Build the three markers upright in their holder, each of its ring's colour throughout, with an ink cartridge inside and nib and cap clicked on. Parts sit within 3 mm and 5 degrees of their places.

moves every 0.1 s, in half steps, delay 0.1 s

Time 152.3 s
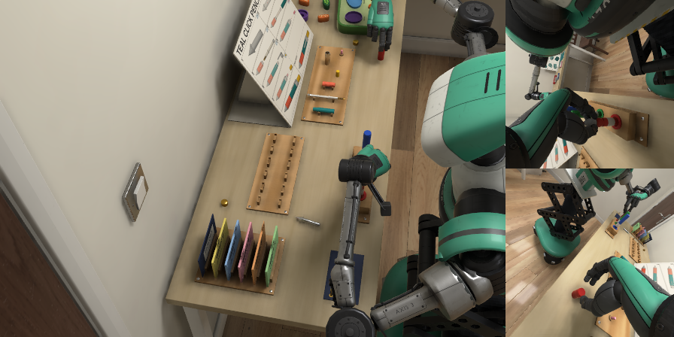C551 R577808614500600500492500400027t515525624i524568625m507568625r490540566l478539560e626762576 L547796474473590535420499440008t514468624i523447625m506442625r490457556l478458551e530781368

L500500500
hold
hold
Lt501489496i500502499m500508496
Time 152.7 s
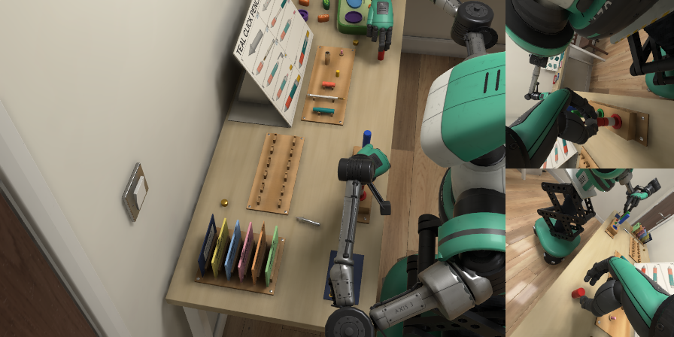C551 R577808614500600500492500400027t515525624i524568625m507568625r490540566l478539560e626762576 L547796474473590534420499440008t515467624i523446625m506442625r490457556l478458551e530781369

L500502500t501489497i500502500
hold
L501502498t500489497
Lt500487496i499503499m499509496
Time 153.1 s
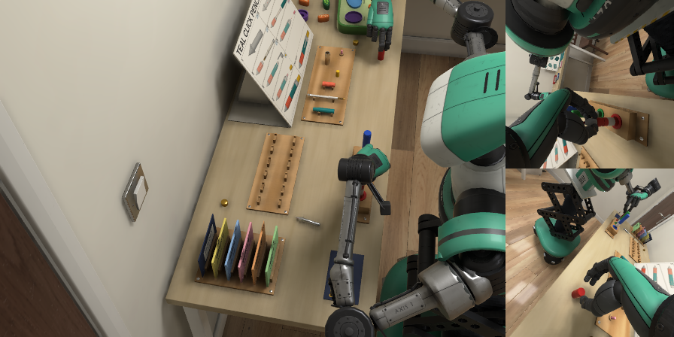C551 R577808614500600500492500400027t515525624i524568625m507568625r490540566l478539560e626762576 L547796474473590535420499440008t515468624i524446625m507442625r490457556l478458551e530781369

L499504496t501486496
L499504496t501484495i499504498m499510495
L501502496
hold
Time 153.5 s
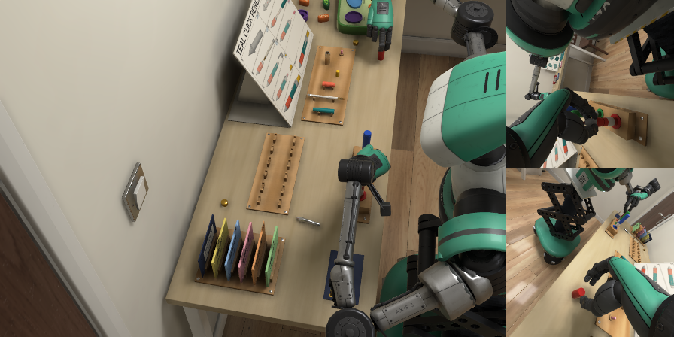C551 R577808614500600500492500400027t515525624i524568625m507568625r490540566l478539560e626762576 L547796474473590535420499440008t515467624i523446625m506443625r490457556l478458551e530782368

hold
L499504498
hold
L500502500
hold
